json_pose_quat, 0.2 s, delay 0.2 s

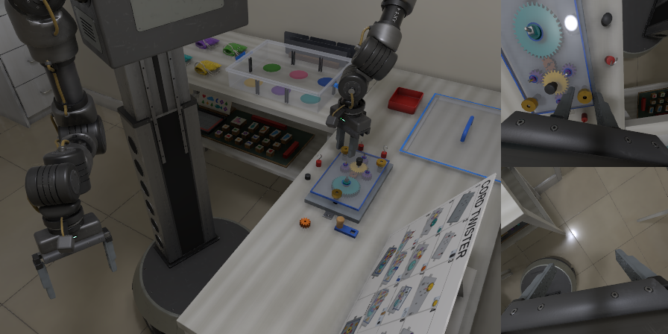R 333 -402 95, 23 -13 -97, -1 -99 13, 110. L 338 342 53, 0 0 -100, -100 7 0, 37. Base. Camera 953 -413 789, -63 44 -64, 60 80 -4
{"right": {"position": [0.333, -0.402, 0.095], "rotation": [0.063, 0.991, 0.000, 0.115], "gripper": 0.110}, "left": {"position": [0.338, 0.342, 0.053], "rotation": [0.000, 0.681, -0.732, 0.001], "gripper": 0.037}, "base": [0.000, 0.000, 0.000]}

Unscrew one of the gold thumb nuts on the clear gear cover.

{"right": {"position": [0.333, -0.402, 0.096]}, "left": {"position": [0.338, 0.342, 0.052], "rotation": [0.000, 0.387, -0.922, 0.001], "gripper": 0.000}}
